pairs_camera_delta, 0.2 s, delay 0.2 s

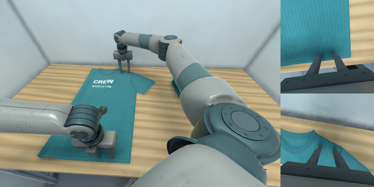R -119 -175 897, 0 66 75, 100 3 -3, 49. L -146 252 476, 0 70 71, 100 3 -3, 48. Base. Head -42 45. Camera 536, 0 -70 -71

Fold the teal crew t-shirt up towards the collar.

R: position x=+1 y=+3 z=+4 | L: position x=+0 y=+3 z=+3 | base forward=+0 left=+0 turn_left=+0.0 | head pan=+0.2 tilt=+0.1
